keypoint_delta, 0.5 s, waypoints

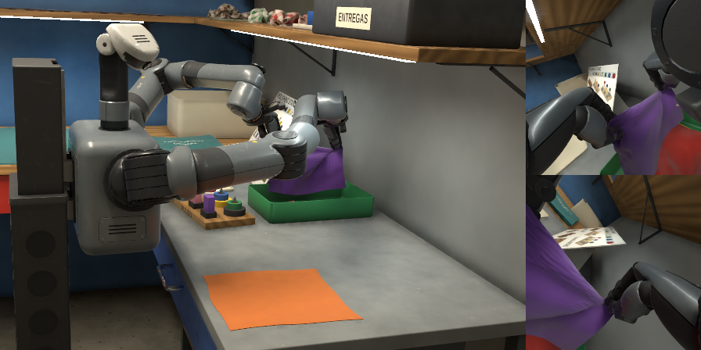R 224 365 1877, 30 87 39, -7 -39 92, 0, tips 14 41 122, 23 46 123, 6 54 122, -14 43 56. L 60 365 1826, 38 90 23, -9 29 -95, 0, tips 17 -36 123, 24 -50 125, 6 -45 123, -14 -43 56. Base. Camera 549, 1 24 97, 100 -5 0

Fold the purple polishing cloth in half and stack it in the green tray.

R498502520501500500499497508t506525488i499485493m500492496r500499500 L499502510503497503502497503t504467484i499519491m500511493r500501501 B500500500
